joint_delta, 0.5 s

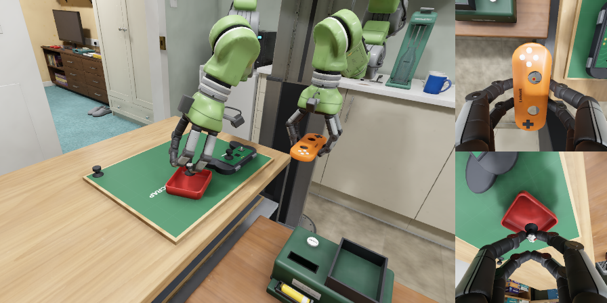R joints -22 11 37 61 119 119 104, 609 -76 76, 32 -25 -92, 60 80 -1, 12, tips 18 -14 146, 18 15 145, -18 5 143, -18 -6 143. L joints -12 -50 82 78 124 142 -141, 368 138 79, 0 0 -100, -13 -99 0, 49, tips 18 32 146, 18 -33 146, -18 -33 146, -18 33 146. Torso joints 763. Base. Camera 970 197 346, -80 -38 -47, -46 89 6

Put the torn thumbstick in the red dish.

R502498482504514472520488t500513495i500481492m500490496r500509495 L499500501499499501500485t500471490i500542483m500542482r500458483 B500500500
